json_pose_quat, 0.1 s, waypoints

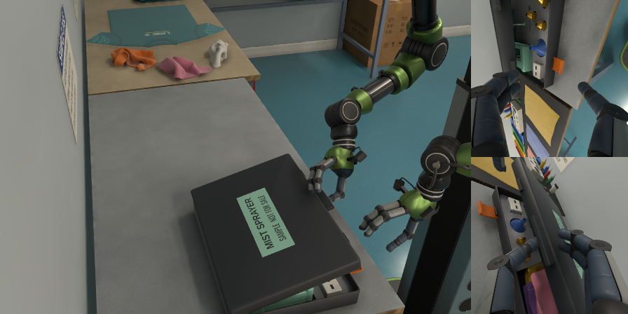R 351 20 150, 68 67 -31, 59 -24 77, 27, tips 0 -23 145, 12 22 147, -12 21 147. L 254 160 113, 71 4 -71, -71 -4 -71, 92, tips 0 55 146, 12 -54 147, -12 -54 147. Base. Camera 758 881 884, -18 -81 -56, -98 21 0
{"right": {"position": [0.351, 0.020, 0.150], "rotation": [0.049, 0.528, 0.614, 0.584], "gripper": 0.027, "thumb": [0.000, -0.023, 0.145], "index": [0.012, 0.022, 0.147], "middle": [-0.012, 0.021, 0.147]}, "left": {"position": [0.254, 0.160, 0.113], "rotation": [0.279, -0.673, 0.633, -0.262], "gripper": 0.092, "thumb": [0.000, 0.055, 0.146], "index": [0.012, -0.054, 0.147], "middle": [-0.012, -0.054, 0.147]}, "base": [0.000, 0.000, 0.000]}

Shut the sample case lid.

{"right": {"position": [0.344, 0.019, 0.132], "rotation": [0.066, 0.516, 0.618, 0.589], "gripper": 0.026, "thumb": [0.000, -0.021, 0.145], "index": [0.012, 0.021, 0.147]}, "left": {"rotation": [0.278, -0.674, 0.632, -0.263], "index": [0.012, -0.055, 0.147]}}
